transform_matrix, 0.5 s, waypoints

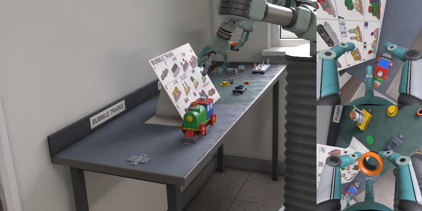R 515 -60 240, 46 15 -87, -86 -18 -48, 42, tips 0 -28 146, 25 15 146, -26 15 146. L 458 298 200, 45 8 -89, -62 -69 -37, 73, tips 0 45 147, 39 -22 146, -39 -22 147. Base. Camera -374 1737 566, 58 -76 -29, -81 -59 -7
right matrix: 0.231 -0.857 0.461 0.515 -0.972 -0.180 0.151 -0.060 -0.046 -0.483 -0.874 0.240; gripper: 0.042; thumb: 0.000 -0.028 0.146; index: 0.025 0.015 0.146; middle: -0.026 0.015 0.146
left matrix: 0.647 -0.616 0.449 0.458 -0.716 -0.693 0.082 0.298 0.261 -0.375 -0.890 0.200; gripper: 0.073; thumb: 0.000 0.045 0.147; index: 0.039 -0.022 0.146; middle: -0.039 -0.022 0.147
base: 0.000 0.000 0.000

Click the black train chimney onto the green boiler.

right matrix: 0.230 -0.857 0.462 0.515 -0.972 -0.181 0.150 -0.060 -0.045 -0.483 -0.874 0.240; gripper: 0.027; thumb: 0.000 -0.014 0.140; index: 0.005 0.005 0.137; middle: -0.005 0.005 0.137
left matrix: 0.647 -0.616 0.450 0.458 -0.716 -0.693 0.081 0.299 0.262 -0.375 -0.889 0.200; gripper: 0.074; middle: -0.039 -0.022 0.146
base: 0.033 0.012 0.307
